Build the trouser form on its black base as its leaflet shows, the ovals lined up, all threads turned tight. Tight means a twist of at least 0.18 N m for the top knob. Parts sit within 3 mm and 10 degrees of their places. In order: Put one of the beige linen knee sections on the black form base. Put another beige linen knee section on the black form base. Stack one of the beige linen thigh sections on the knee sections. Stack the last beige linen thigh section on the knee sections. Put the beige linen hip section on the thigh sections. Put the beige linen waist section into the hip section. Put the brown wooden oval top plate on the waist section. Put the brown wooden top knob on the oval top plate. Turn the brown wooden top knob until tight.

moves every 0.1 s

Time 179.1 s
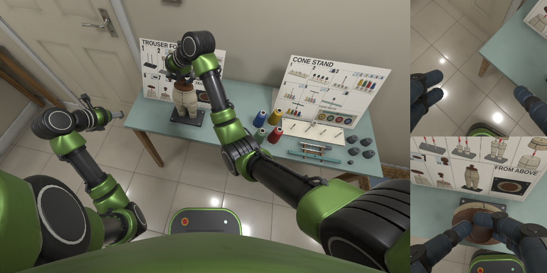C564 R475641385499593536600500503011t500484643i512503641m488520647e526634299 L404654342479587545591501542081t500550645i512451646m488451647e438657252

R501500498500503500500
Ri500501502m500470486
hold
hold
R501500498500505501500
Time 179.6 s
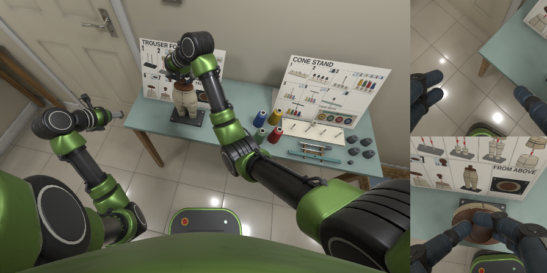C564 R475641385500593536600500501011t500484644i512502642m488520647e526634299 L404654342479587545591501542081t500550645i512451646m488451647e438657252

R501499498500511501500t500522489i500503502
R500499498500518500500
R500499499500524500500
R500499499500524500500
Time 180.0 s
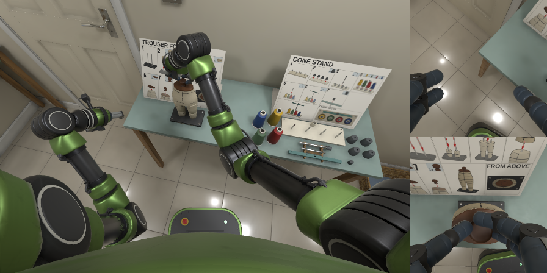C564 R475641385506593536599500485010t500484643i512503642m488520647e524635297 L404654342479587545591501542081t500550645i512451646m488451647e438657252

R500499499500521501500i500503503m500469485
R500499499500514501500
hold
Ri500504503
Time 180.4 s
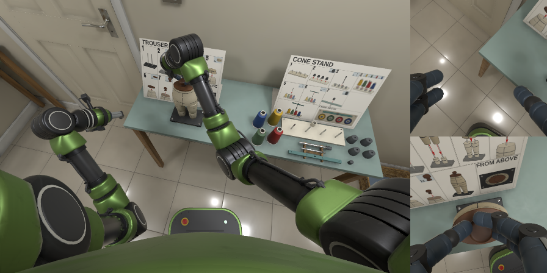C564 R475641385512593534595500467010t500484643i512503642m488520647e522634297 L404654342479587545591501542081t500550645i512451646m488451647e438657252

hold
Rt500522489m500468484
hold
R501500499t500517492m500475489
R501501499t500506498i500501501m500491497
R501502499500498500500t500499500i500501500m500501500
R502503498500490500500t500498500i500502500m500502500
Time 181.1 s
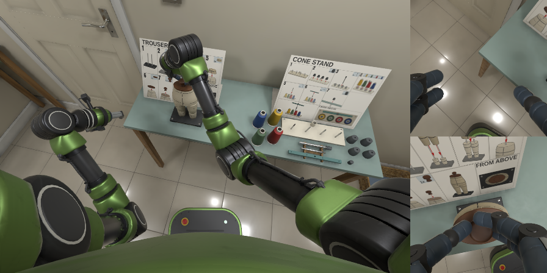C564 R475641385512593534594500467012t500483644i512503642m488522647e522634296 L404654342479587545591501542081t500550645i512451646m488451647e438657252

R502503498500479500500t500497500i500504501m500503500
R503503498500462500500t500496500i500506501m500504500
R504502499499446500500t500492501i500520504m500505500
R505502499499436500500t500491501i500525505m500501499
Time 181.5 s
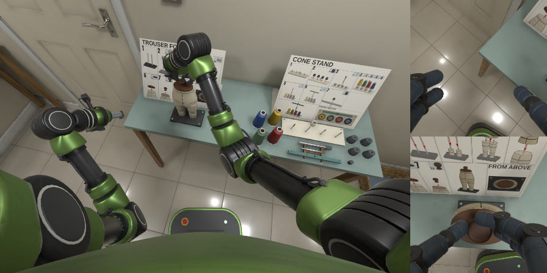C564 R475642385501593537600499500021t500478644i512506641m488526647e526634299 L404654342479587545591500542081t500550645i512451646m488451647e438657252

R505501500499433501500t500501501i500511506m500494499
R504500500499441502500t500510501i500508504m500487500
R502497500500453502500i500502501m500488500
R501497499500470502500t500500499i500498499m500500499
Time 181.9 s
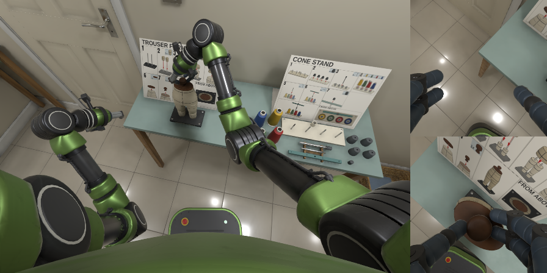C564 R475642385479593529579499561024t500480646i512522647m488520648e529628307 L404654342479587545591501542081t500550645i512451646m488451647e438657252

R501498498t500506496i500491497m500495496
Rt500514492i500485495m500489494
Rt500517492i500485495m500486495
R502498499500499500500i500488496
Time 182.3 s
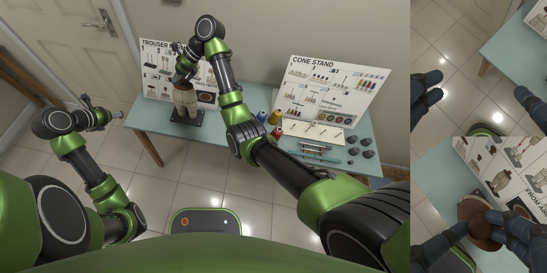C564 R475642384474593526571500571019t500482643i512516645m488519645e529626309 L404654342479587545591501542081t500550645i512451646m488451647e438657252

Rt500514495i500489497
Rt500510497i500492498m500489497
R501499499
R501499499500501500500
R501499499500507500500m500490497
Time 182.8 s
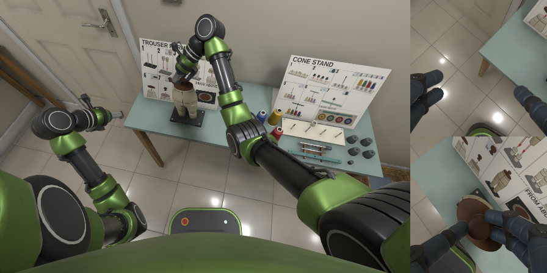C564 R475642384474593526570500571019t500481644i512515645m488519646e529626309 L404654342479587545591501542081t500550645i512451646m488451647e438657252

R501499498500515500500
R500499498500526500500
R499499498500535500500t500512496i500492497m500489497
R499500498500543500500t500514495i500491496m500487496
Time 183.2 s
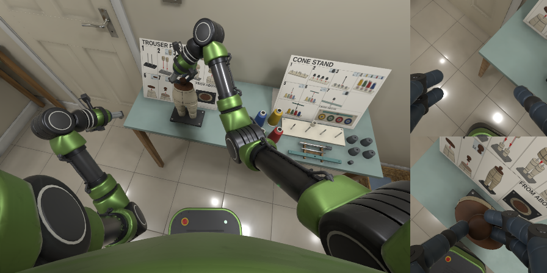C564 R475642385481593530585500553019t500481644i512515645m488519646e529630306 L404654342479587545591501542081t500550645i512451646m488451647e438657252

R502499499500491500500t500515494i500490496m500486495
Rt500515494i500490496m500484494
Rm500484495
hold
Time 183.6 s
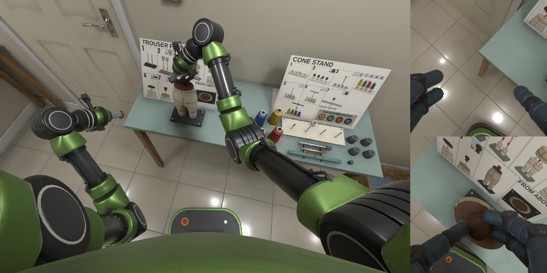C564 R475642385480593529582499557018t500482644i512514645m488519646e529629307 L404654342479587545591501542081t500550645i512451646m488451647e438657252

hold
Rt500517493i500488495m500483494
Rt500514495i500490496m500485495
Rt500513496i500491497m500486495
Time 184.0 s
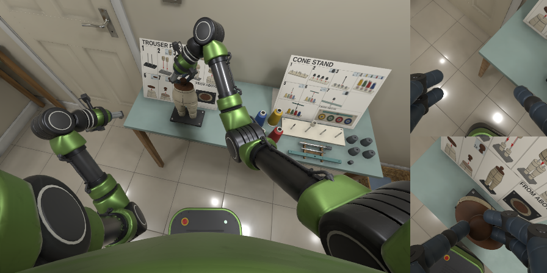C564 R475642385479593529580500559018t500482644i512514645m488519646e529628307 L404653342479587545591500542081t500550645i512451646m488451647e438657252

R501499499500503501500t500514495i500490496m500485495
R501499498500508501500t500515495
R501499498501514501500t500515494
R500499498501518501500i500490496
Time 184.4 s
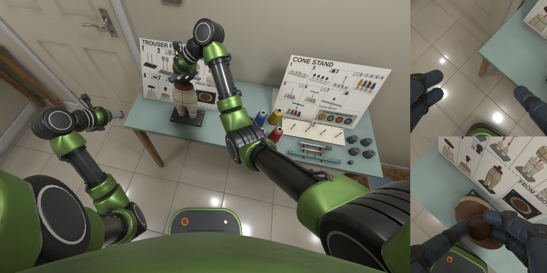C564 R475642384481593530584500554018t500482644i512514645m488519646e529629306 L404654342479587545591501542081t500550645i512451646m488451647e438657252

R500499498500518501500t500517493i500489495m500483493
R501499499500515500500t500519492i500487494m500481492
R501499499500510500500t500521491i500485493m500479491
Rt500522490i500484493m500478491
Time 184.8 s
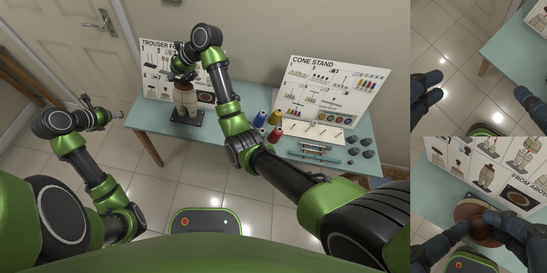C564 R475642385486593533592500539017t500482644i512513645m488519646e529632303 L404654342479587545591501542081t500550645i512451646m488451647e438657252

hold
hold
hold
R501499498500505500500
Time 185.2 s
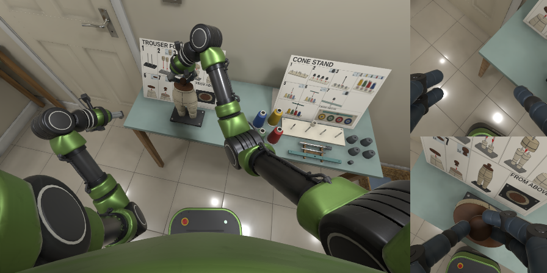C564 R475642385487593533593500537017t500482644i512513645m488519646e529632303 L404654342479587545591501542081t500550645i512451646m488451647e438657252

R501498498500511500500
R500498498500518501500
R500498499501524501500
R500498499501524501500
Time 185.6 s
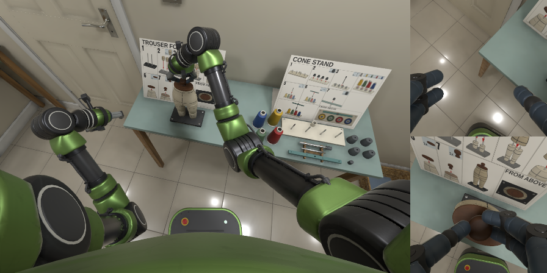C564 R475641385492593535598500522016t500482644i512512644m488519646e528633301 L404654342479587545591501542081t500550645i512451646m488451647e438657252

R500499498500521500500
R500500498500514500500i500489495m500477490
hold
hold
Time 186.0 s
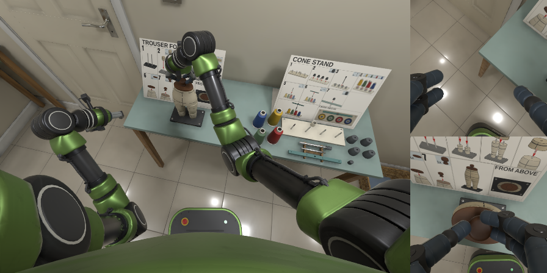C564 R475641385499593536600500504015t500483644i512510644m488519646e526634299 L404654342479587545591501542081t500550645i512451646m488451647e438657252

hold
hold
R501499499500505501500
R501499499500510501500
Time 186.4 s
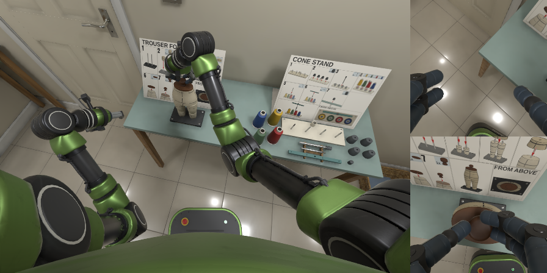C564 R475641385499593536600500502015t500483644i512510644m488519646e526634299 L404654342479587545591501542081t500550645i512451646m488451647e438657252

R500499499500518500500
R500499499500524500500
R500499499500524500500
R500499499500521501500
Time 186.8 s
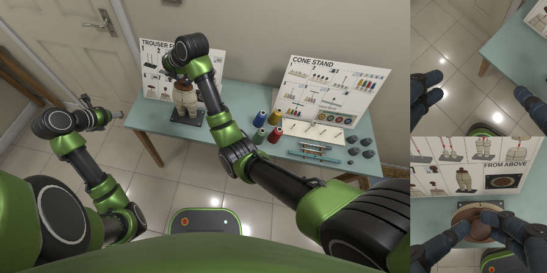C564 R475641385508593535598500480015t500483644i512510644m488519646e524635297 L404654342479587545591501542081t500550645i512451646m488451647e438657252

hold
R500499499501507501500
hold
R501499498
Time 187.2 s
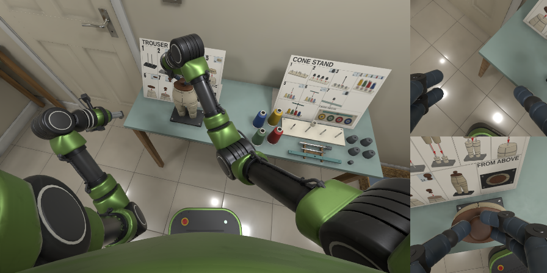C564 R475641385511593535595500469015t500483644i512510644m488519646e523635296 L404654342479587545591501542081t500550645i512451646m488451647e438657252

hold
hold
R501500499t500516494i500492497m500482493
R501502499500499500500t500506498i500497499m500494498
R501502499500491500500t500499500i500501500m500501500
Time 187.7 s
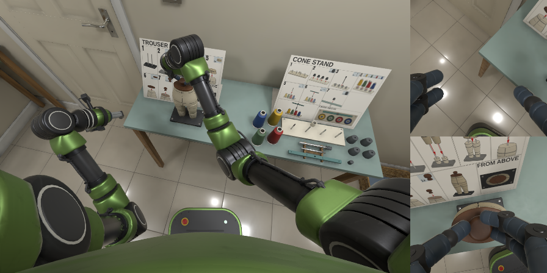C564 R475641385511593535595500469016t500482644i512510644m488519646e523635296 L404654342479587545591501542081t500550645i512451646m488451647e438657252

R502502498500480500500t500498500i500502500m500502500
R503502498499462500500t500497500i500503500m500503500
R504502499499447500500t500496500i500505501m500504500
R504501500499437500500i500504501
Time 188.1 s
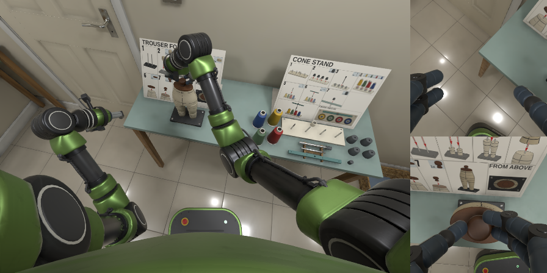C564 R475642385500593536600499502023t500478644i512514644m488522646e526634299 L404654342479587545591500542081t500550645i512451646m488451647e438657252

R504499500500434501500t500497501i500506502m500496500
R503498500500442502500i500504502m500495500
R503497499500455502500t500506499i500497500m500494499
R502497499499471502500t500516495i500489497m500490496
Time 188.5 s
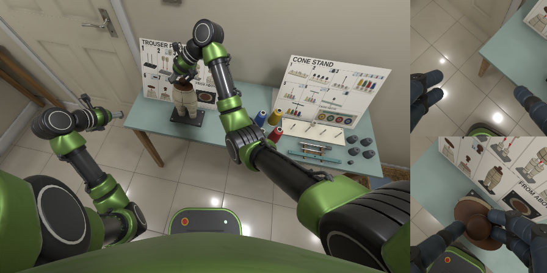C564 R475642385478593529579499561026t500477645i512518646m488519646e529628307 L404654342479587545591501542081t500550645i512451646m488451647e438657252

Rt500521492i500484494m500486494
Rt500517493m500486495
Rt500517493i500486495m500485495
hold
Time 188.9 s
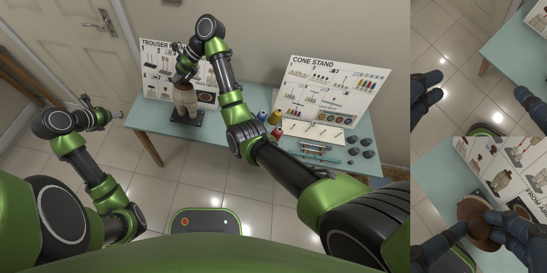C564 R475642384474593525570501571019t500481644i512514645m488518645e530626309 L404654342479587545591501542081t500550645i512451646m488451647e438657252

hold
R501499498500507500500
R501499498500515500500
R500499498500526500500
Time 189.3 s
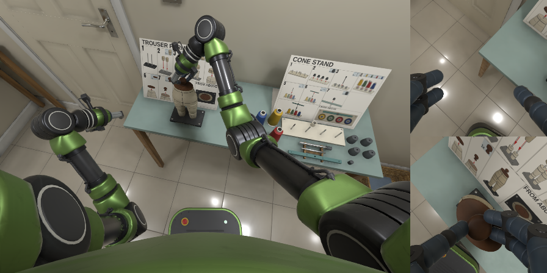C564 R475642384477593527576500565018t500481644i512514645m488518646e529627308 L404654342479587545591501542081t500550645i512451646m488451647e438657252

R500499498500535500500
R499499498501543500500
R501499499500499500500
hold
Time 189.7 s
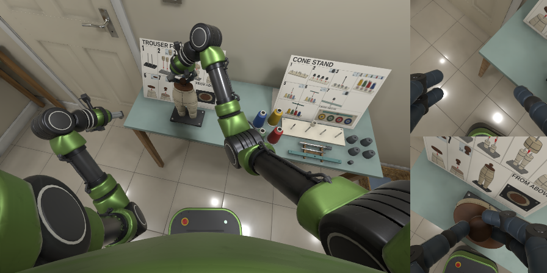C564 R475642385485594532589499545017t500482643i512512645m488519646e529631304 L404654342479587545591500542081t500550645i512451646m488451647e438657252

Rm500483494
hold
hold
R501499498500503500500
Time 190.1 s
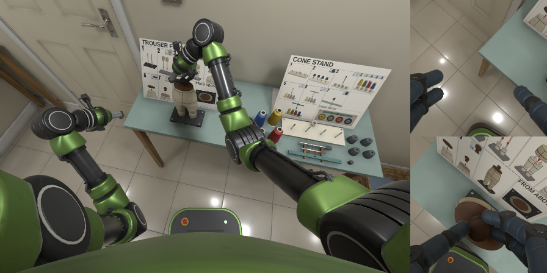C564 R475642385481594530584500554017t500482643i512512645m488519646e529629306 L404654342479587545591501542081t500550645i512451646m488451647e438657252

R501499498500507500500t500520492i500486494m500480492
R501499498501513501500t500521491i500485493m500479491
R501499498501518501500t500522491i500484493m500478491
R501499498501518501500
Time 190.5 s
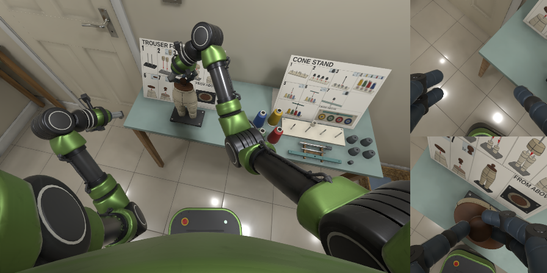C564 R475642384485593533591500542017t500482643i512512645m488519646e529631304 L404654342479587545591501542081t500550645i512451646m488451647e438657252

R500499498500516500500
R500499498500510500500
hold
hold
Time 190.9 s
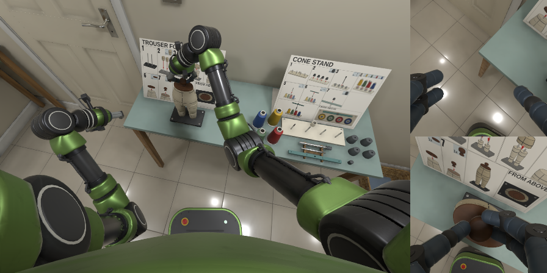C564 R475642384489593534595500532016t500483643i512512645m488519646e528632302 L404654342479587545591501542081t500550645i512451646m488451647e438657252

hold
hold
R501499499500504500500
R501499499500508500500
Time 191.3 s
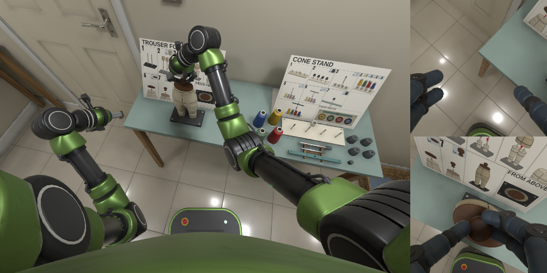C564 R475642384490593534595500530016t500483643i512512645m488519646e528632302 L404654342479587545591501542081t500550645i512451646m488451647e438657252

R501499499500513500500
R501499498500517501500
R500499498501517501500t500521491m500477490
R500499498501514500500
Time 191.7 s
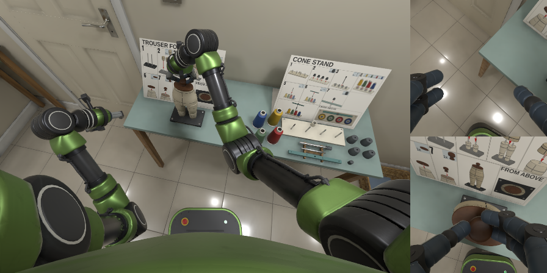C564 R475642384495593535599500514016t500483643i512511645m488519646e527634300 L404654342479587545591501542081t500550645i512451646m488451647e438657252

R501499498501510500500
R501500499
Ri500488494m500476489
hold
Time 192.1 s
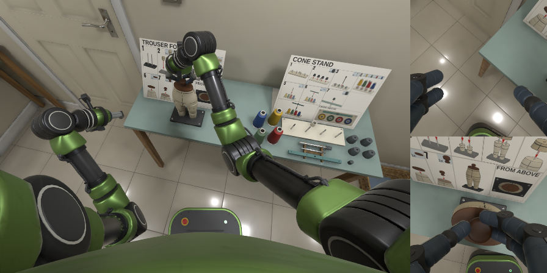C564 R475642384497593536600500507015t500483643i512509644m488519646e527634299 L404654342479587545591501542081t500550645i512451646m488451647e438657252

hold
Rt500516494i500491496m500482493
Rt500505498i500497499m500493498
Rt500499500i500501500m500501500
Rt500498500i500502500m500502500
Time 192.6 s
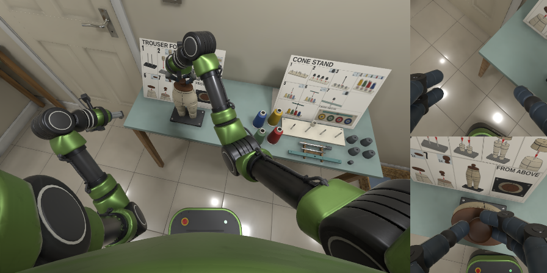C564 R475642385497593536600500507018t500481644i512510645m488521646e527634299 L404654342479587545591501542081t500550645i512451646m488451647e438657252

Rt500497500i500503500m500503500
Rt500497500i500504500m500504500
Rt500492501i500515501m500506500
Rt500492501i500518501m500504500
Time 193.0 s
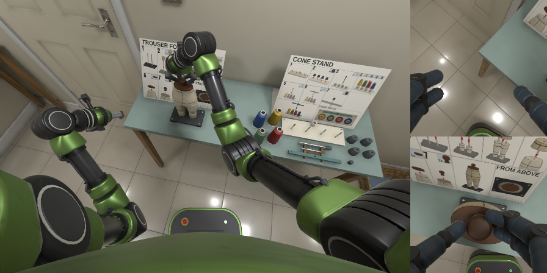C564 R475642384497593536600500507031t500475644i512519645m488526646e527634299 L404654342479587545591501542081t500550645i512451646m488451647e438657252

Rt500495501i500516501
Rt500499501i500505501
R501499499499499500500i500499501
R501499499498498500500
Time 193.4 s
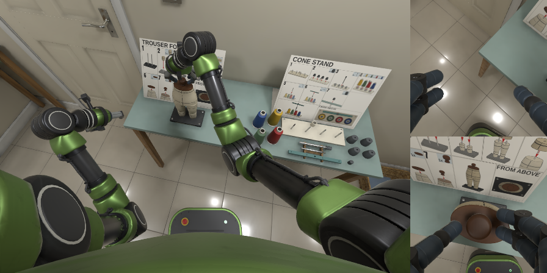C564 R475642384497593536600500508039t500472645i512528646m488527646e527634299 L404654342479587545591501542081t500550645i512451646m488451647e438657252

R501499500496496499500
R501499500492492498500
R501499500489489497500
R501499501487486497500
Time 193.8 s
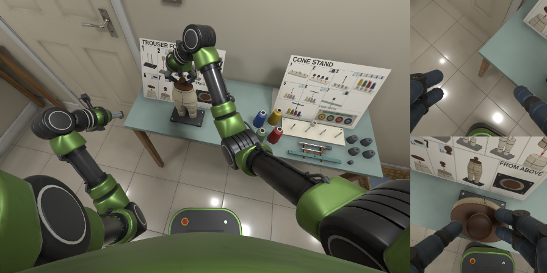C564 R475642385497596527599499516038t500472645i512527647m488527646e526631303 L404654342479587545591501542081t500550645i512451646m488451647e438657252

R501499501486485497500
R500499501485485497500
R501498500485486497500
R501498500488488497500
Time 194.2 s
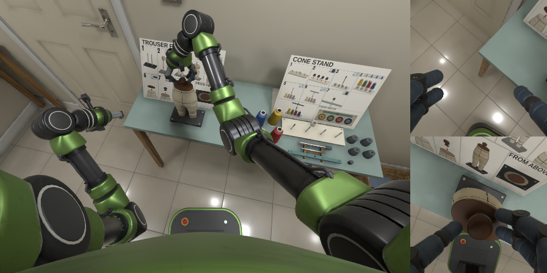C564 R475642385497599511595499532038t500472645i512527647m488527646e525622311 L404654342479587545591501542081t500550645i512451646m488451647e438657252

R501498499491491498500
R501499499494494499500
hold
hold
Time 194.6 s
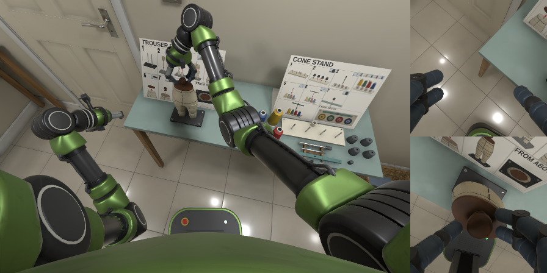C564 R475642385498600504592500538038t500472645i512527647m488527646e524617314 L404654342479587545591501542081t500550645i512451646m488451647e438657252

hold
hold
R501498499501500500500t500504500i500496500m500496500
R500498499i500495500m500495500
R500498498501502500500t500504500i500495500
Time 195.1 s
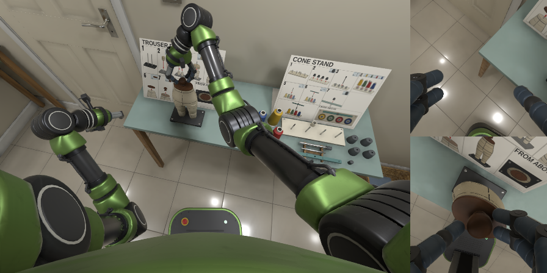C564 R475642385498600505592500538031t500476645i512523647m488523646e524617315 L404654342479587545591501542081t500550645i512451646m488451647e438657252

R500498498501505501500t500504500i500495500m500495500
R501498499501509501500t500504500i500495500m500495500
R501499499500513500500t500504500i500495500m500495500
R501499499500516500500t500504500i500495500m500495500
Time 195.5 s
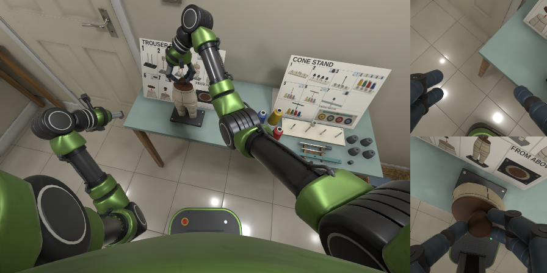C564 R475642385498600505596500529022t500480645i512518647m488519647e524619313 L404654342479587545591501542081t500550645i512451646m488451647e438657252

R501499499500517500500t500499500i500495500m500499500
R501499499500515500500t500504499i500497499m500496499
R501499499500511500500t500515494i500490496m500488496
Rt500524489i500484493m500481492
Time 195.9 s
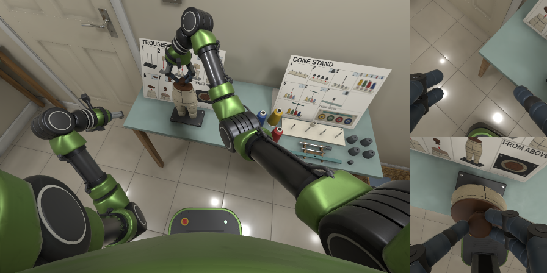C564 R474642385499600505599500514018t500482645i512516646m488518647e524621312 L404654342479587545591501542081t500550645i512451646m488451647e438657252

Rt500518492i500487495m500484494
Rt500519492i500486494m500482493
Rt500521491i500484493m500480492
Rt500523489i500482492m500478491
Rt500524488i500481492m500477490
R501499498501501500500
R501499498501504500500
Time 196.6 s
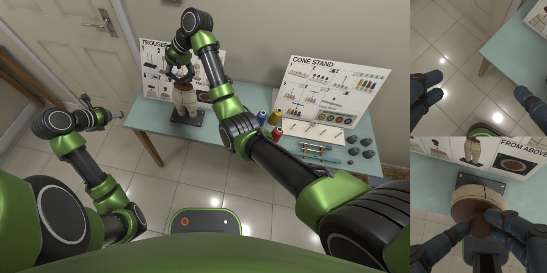C564 R475642385500600505599500512017t500483644i512515646m488518646e524621311 L404654342479587545591501542081t500550645i512451646m488451647e438657252

R501499499500508501500
R501499499500513501500
R501499499500517501500
R500499499500517500500
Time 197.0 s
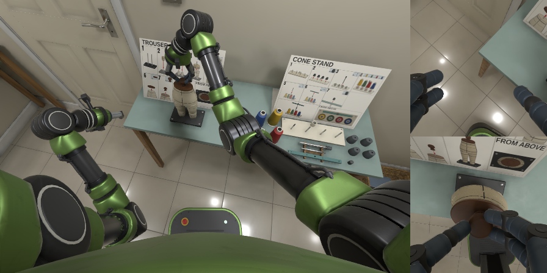C564 R475642385500600506600500501016t500483644i512515646m488518646e524623310 L404654342479587545591501542081t500550645i512451646m488451647e438657252

R500499499500515500500
hold
R501499498
hold
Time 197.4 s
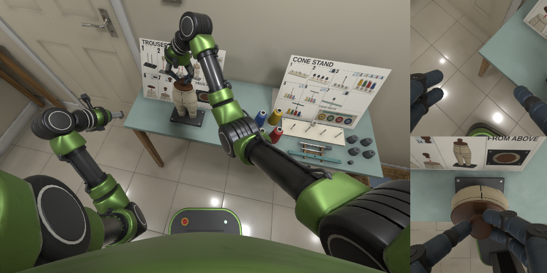C564 R474641385501600505599500489016t500484643i512514646m488519646e524624309 L404654342479587545591501542081t500550645i512451646m488451647e438657252

hold
hold
R501499498500504500500t500522490i500483492m500475489
R501499499500507500500
R501499499500509500500
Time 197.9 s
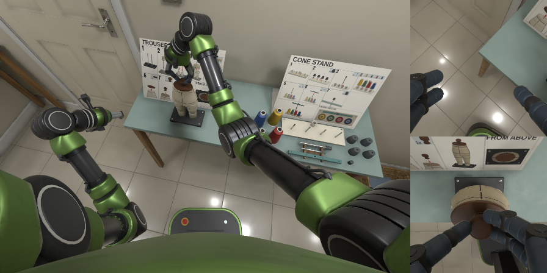C564 R474641385501600505599500486016t500484643i512513646m488519646e524624309 L404654342479587545591501542081t500550645i512451646m488451647e438657252

R501499499500510501500
hold
hold
R501500498501502500500
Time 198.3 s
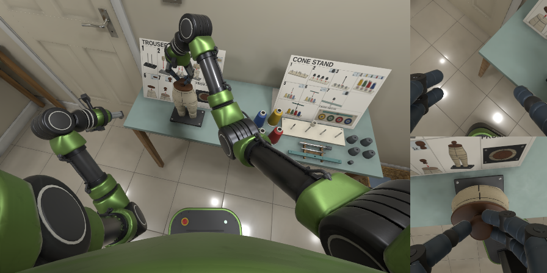C564 R474641385501600505598500478015t500484643i512512646m488519647e524625308 L404654342479587545591501542081t500550645i512451646m488451647e438657252

hold
hold
R501499499500501500500
hold
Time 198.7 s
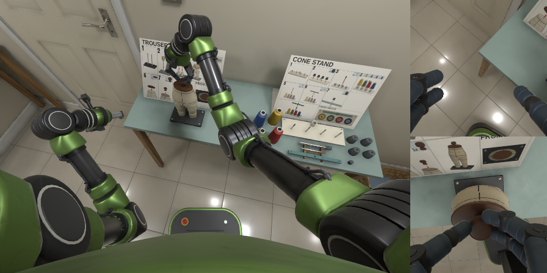C564 R475641385501600506597500478015t500484643i512512646m488519647e524625308 L404654342479587545591501542081t500550645i512451646m488451647e438657252

hold
Rt500517493i500489495m500480492
Rt500506498i500496498m500493498
Rt500499500i500501500m500501500
Rt500498500i500502500m500502500
Rt500497500i500503500m500502500
Rt500496500i500504500m500503500
